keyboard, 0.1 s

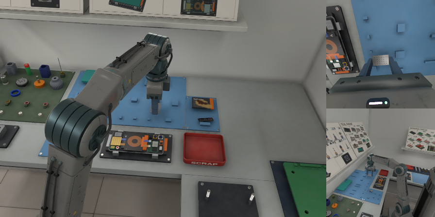R -8 622 696, 0 100 0, 7 0 100, 48. Base. Camera 666, 2 67 74, 100 -3 0

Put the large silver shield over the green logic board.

> r5 s20 x4
